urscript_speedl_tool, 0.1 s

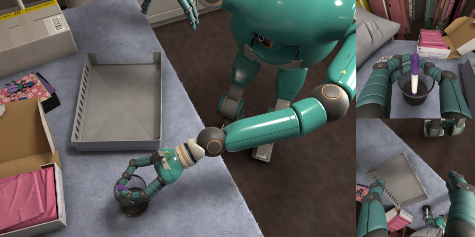R -27 636 753, 0 100 0, 92 0 -38, 126, tips 0 -75 146, 12 74 147, -12 74 147. L -130 784 316, -88 30 -36, -37 2 93, 13, tips 0 14 145, 12 -16 146, -12 -15 146. Camera 910, 0 84 55, 100 0 0

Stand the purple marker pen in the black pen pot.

speedl(in_tool([0.000, 0.000, 0.000, 0.00, 0.00, 0.00]), a=5) # right
rq_move(0) # right
set_thumb([0.000, 0.000, 0.000]) # right
set_index([0.000, 0.000, 0.000]) # right
set_middle([0.000, 0.000, 0.000]) # right
speedl(in_tool([0.000, 0.000, 0.000, 0.00, 0.00, 0.00]), a=5) # left
rq_move(230) # left
set_thumb([0.000, 0.031, 0.010]) # left
set_index([0.000, -0.030, 0.010]) # left
set_middle([0.000, -0.035, 0.010]) # left
